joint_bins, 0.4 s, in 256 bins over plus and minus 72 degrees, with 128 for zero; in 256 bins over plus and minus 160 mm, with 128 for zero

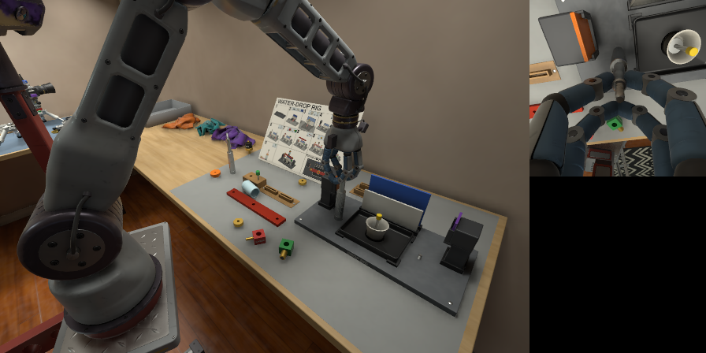R joints -6 30 96 0 53 81, 877 56 935, 1 0 -100, 24 -97 0, 7, tips 17 -9 145, 18 13 145, -18 4 144, -18 -4 145. Torso joints 353. Base. Camera 489 -401 1291, 30 80 -52, 92 -38 -6

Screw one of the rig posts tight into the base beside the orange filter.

128 128 128 128 128 128 11 128 96 152 128 170 166 128 167 166 128 90 167 128 128 128 128
